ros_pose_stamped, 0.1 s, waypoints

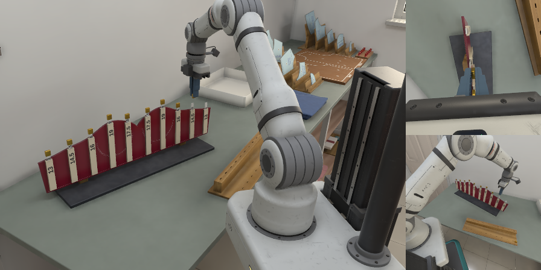R 115 -661 227, 1 0 -100, -43 90 -1, 6. Base. Camera 461 682 768, -25 -85 -46, -97 26 4
pose: {position: {x: 0.1152, y: -0.6615, z: 0.2271}, orientation: {x: -0.222, y: 0.975, z: -0.002, w: 0.004}}
gripper: {position: 0.0063}
base: {forward: 0.0000, left: 0.0000, turn_left: 0.000}

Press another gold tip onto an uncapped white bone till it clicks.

pose: {position: {x: 0.1175, y: -0.6683, z: 0.2071}, orientation: {x: -0.232, y: 0.973, z: -0.003, w: 0.000}}
gripper: {position: 0.0003}
base: {forward: 0.0001, left: 0.0000, turn_left: 0.000}
